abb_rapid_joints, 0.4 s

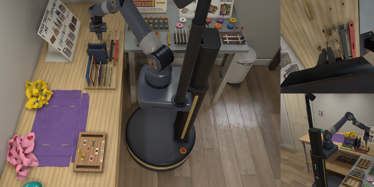R joints 42 60 66 0 55 -135, 477 -368 102, 0 0 -100, -100 -5 0, 8. Torso joints 579. Base. Camera 104 876 1293, 4 -56 -83, -100 -7 0
MoveAbsJ [41.5,59.6,65.7,0.1,54.8,-134.7], vmax, fine, tool0;
g_MoveTo 8.4;
Set_torso [579.4];
Set_base [0.0,0.0,0.0];

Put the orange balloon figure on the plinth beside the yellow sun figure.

MoveAbsJ [41.5,59.2,65.8,0.1,55.1,-134.8], vmax, fine, tool0;
g_MoveTo 0.3;
Set_base [0.1,-0.2,0.0];
